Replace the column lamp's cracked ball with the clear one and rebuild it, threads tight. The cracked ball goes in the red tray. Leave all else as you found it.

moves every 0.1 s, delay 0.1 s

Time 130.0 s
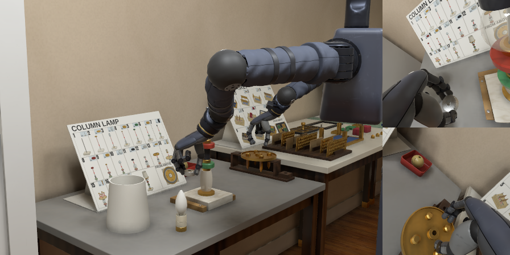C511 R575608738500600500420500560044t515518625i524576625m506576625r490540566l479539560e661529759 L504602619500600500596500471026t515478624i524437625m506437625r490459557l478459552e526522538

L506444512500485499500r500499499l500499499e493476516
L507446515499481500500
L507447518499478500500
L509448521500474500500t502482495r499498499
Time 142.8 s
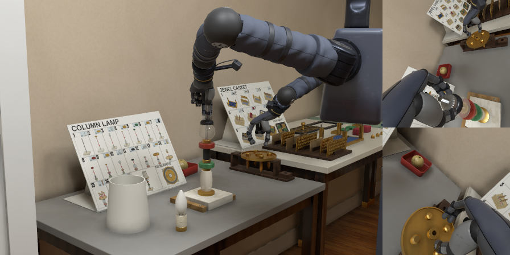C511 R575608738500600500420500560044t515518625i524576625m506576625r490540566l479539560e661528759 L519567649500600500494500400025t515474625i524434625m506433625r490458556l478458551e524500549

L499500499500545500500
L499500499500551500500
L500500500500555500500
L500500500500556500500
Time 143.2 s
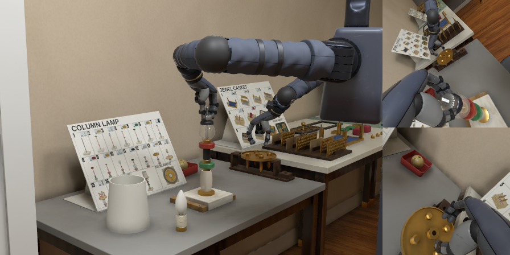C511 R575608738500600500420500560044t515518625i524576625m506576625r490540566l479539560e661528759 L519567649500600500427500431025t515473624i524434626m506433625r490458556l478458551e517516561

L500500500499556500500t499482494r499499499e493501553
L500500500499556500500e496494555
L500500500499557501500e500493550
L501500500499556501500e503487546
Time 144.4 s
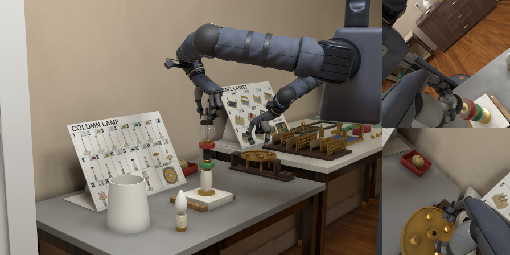C511 R575608738500600500420500560044t515518625i524576625m506576625r490540566l479539560e661528759 L519567649501600500429501570025t515474624i524435625m506434625r489457556l478458551e519506595

L501499500500499501500t500492498i500504499m500503499
Lt500501500i500499500m500499500
L500500500500496501500t500502500i500498500m500498500
L500500500500485500500t500503500i499497500m500497500
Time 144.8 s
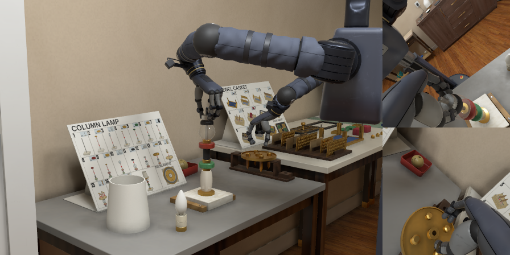C511 R575608738500600500420500560044t515518625i524576625m506576625r490540566l479539560e661528759 L519567649500600500428500570027t515475624i524434626m506433625r489457556l478458551e519506595

L500500500500471500500t500503500i499496500m500497500e497501486
L500500499500458500500t500503500m500497500
L500500499500449500500t500501500i500497500r500500501e496500464
L500500499500446500500r500501502l500500503
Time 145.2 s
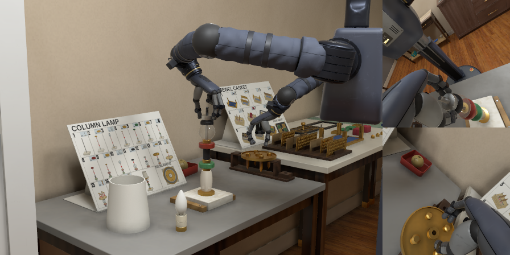C511 R575608738500600500420500560044t515518625i524576625m506576625r490540566l479539560e661528759 L519567650500600500407500537034t515479624i523430626m506429625r489457556l478458551e517506589

L500499499500445500500m500499500r500502506l501502505e501495452
L500499499501444500500r500501504l501503504
L500499499501444500500r501503504l501502504e508490450
L501500499501445500500r501502503l500501504
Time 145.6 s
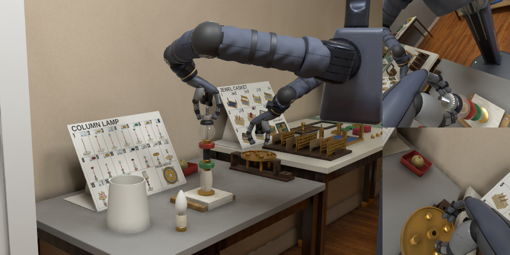C511 R575608738500600500420500560044t515518625i524576625m506576625r490540566l479539560e661528759 L519567649500600499409499459036t515479624i524428626m506428625r490459561l478460555e517505570

L501500500501446500500r500501503l500500503e514481462
L501500500501451500500
L501499500501457501500r500499502e515468485
L501499501501462501500
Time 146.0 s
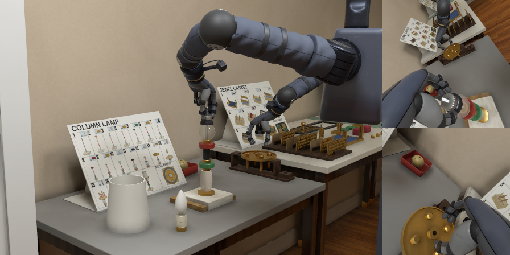C511 R575608738500600500420500560044t515518625i524576625m506576625r490540566l479539560e661528759 L519567649500600500471500404036t515479624i524428626m506428625r490461564l478461559e524494553

L501499501500470500500e514459509
L501500501500477500500e515458518
L500500500500480500500e515461521
L500500499500481500500e511475515
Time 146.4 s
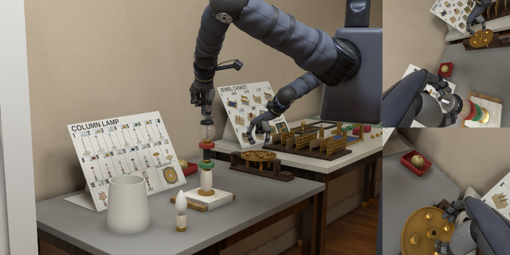C511 R575608738500600500420500560044t515518625i524576625m506576625r490540566l479539560e661528759 L519567650500600500509500400036t515479624i524428626m506427625r490460566l478461559e529480556

L500500499500481500500e505489507
L501501499500478500500e498504499
L500500500500472500500e490519493
L498499501500468500500e486527494
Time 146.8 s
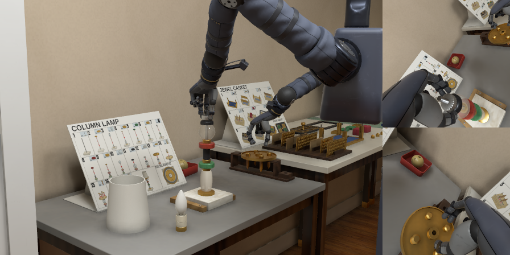C511 R575608738500600500420500560044t515518625i524576625m506576625r490540566l479539560e661528759 L519567649500600500537500407036t515479624i524428626m506427625r490460566l478461559e531475560

L498499501500465500500e484529502
L499500500500457500500e484522518
L500499500500449500500
L501500501500445500500
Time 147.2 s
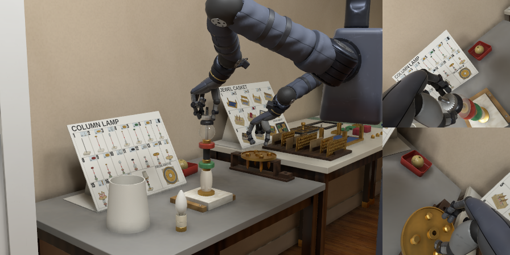C511 R575608738500600500420500560044t515518625i524576625m506576625r490540566l479539560e661528759 L519567649501600500585500447036t515479624i524428626m506427625r490460566l478461559e524486565

L501500502500444500500e499492558
L501501501499444500500
L500500500499444500500e503500551
L500501499499445499500e505502546
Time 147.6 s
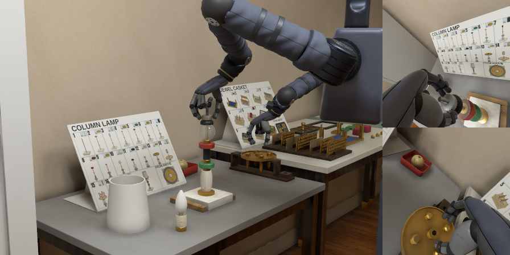C511 R575608738500600500420500560044t515518625i524576625m506576625r490540566l479539560e661528759 L519567650500600501597500525036t515479624i524428626m506427625r490460566l478461559e524485587

L501500499499447499500t500495500i500506500m500505500e507501540
L501501500499454499500
L501500500499464500500t500496500i500506500m500505500
L500500500499480500500t500501500i500502500m500501500
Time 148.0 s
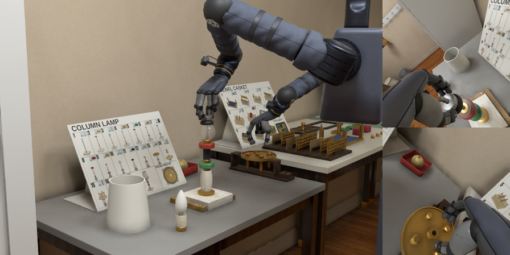C511 R575608738500600500420500560044t515518625i524576625m506576625r490540566l479539560e661528759 L519567649500600500561500579029t515476624i524432626m506431626r490460566l478461559e525485598

Lt501494498i499505498m500504498
L501500500500501499500t501486497i499507498m500507497r500500497l501500497
L501500500501505500500t502481495i499509497m500509496
L501500500501517500500r500500497
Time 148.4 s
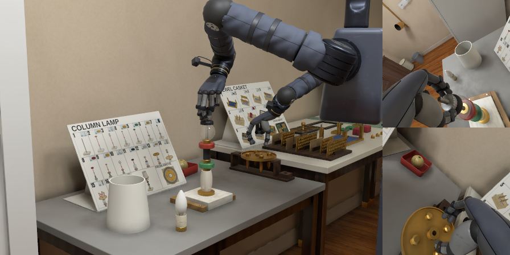C511 R575608738500600500420500560044t515518625i524576625m506576625r490540566l479539560e661528759 L519567649500600500547501588027t515475624i524434625m506432625r490460565l479461558e525487600

L501499500500530500500i498510497m499509497r500500497l501499498
L500499499500543500500t500489498i499506499m499506499l501499498e500489479
L500499500500551500500t499488497i499507498m500507498r500500497l500500498
L500499500500555500500t499485496r500500497l500500498e498492461
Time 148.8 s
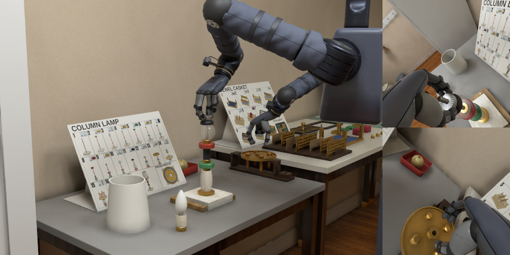C511 R575608738500600500420500560044t515518625i524576625m506576625r490540566l479539560e661528759 L519567649500600500584500555025t517474624i524434625m506433625r491460561l479460555e525483591

L500500499500555500500t499483495i498508498m500508497l500500498
L500500499501555500500i498508498m500509497r499499498l500499498e499501447
L500500499501555500500
L500500499501555500500t499483495l500499499e503510444
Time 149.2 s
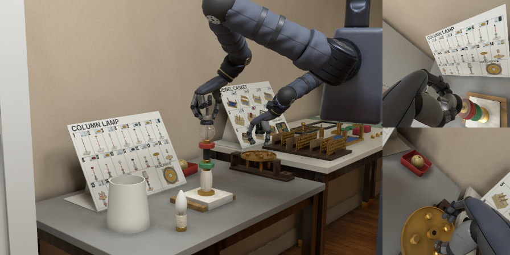C511 R575608738500600500420500560044t515518625i524576625m506576625r490540566l479539560e661528759 L519567650501600500597499477025t516473624i524434625m506433625r490460558l479460552e524484570

L500500499500553500500i499509498r500499499l500499499
L500500499500546500500e507505464
L500500499501538500500e508497479
L500500499501534499500t498483495r500498499
